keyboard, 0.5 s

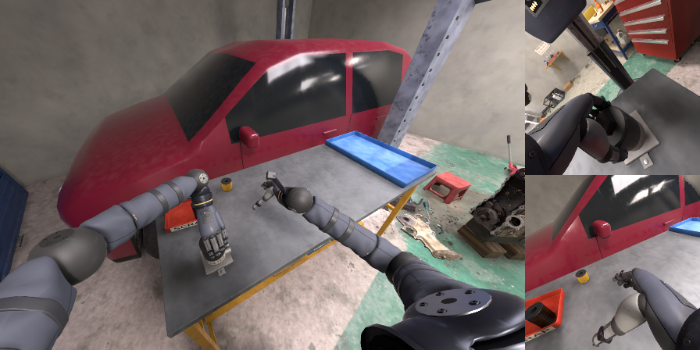R -9 482 485, -68 70 21, 29 0 96, 96, tips 15 -12 123, 21 106 124, 4 106 125, -12 107 122, -28 104 102. L -178 553 330, 0 100 0, -44 0 90, 76, tips 14 -3 124, 21 -94 125, 3 -93 125, -13 -86 122, -28 -88 109. Base. Camera 656, 0 62 79, 100 0 0

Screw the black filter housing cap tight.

L> z17 thumb 1 11 0 index 0 -5 0 middle 1 -6 0 ring 0 -12 0 little 0 -10 -4
